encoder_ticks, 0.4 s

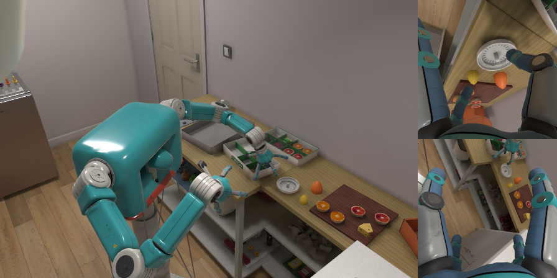R joints 59 44 -22 106 105 -85 67, 426 -96 410, -4 77 -64, 100 3 -4, 126, tips 0 -73 123, 72 0 123, 0 72 123, -72 0 123. L joints 24 63 -30 109 46 -81 -7, 470 423 124, 37 15 -92, -67 73 -16, 70, tips 0 41 123, 92 0 112, 0 -41 123, -96 0 109. Torso joints 524. Base. Camera 742 -916 1172, -34 77 -54, 92 39 -3
2715,2546,1795,3257,3238,1085,2813,126,0,-73,123,72,0,123,0,72,123,-72,0,123,2320,2769,1708,3291,2571,1131,1966,70,0,41,123,92,0,112,0,-41,123,-96,0,109,524,0,0,2048

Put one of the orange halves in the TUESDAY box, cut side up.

2715,2546,1795,3257,3238,1085,2812,126,0,-73,123,72,0,123,0,72,123,-72,0,123,2341,2658,1758,3240,2511,1065,2255,69,0,41,123,96,0,108,0,-42,123,-96,0,108,524,0,0,2048
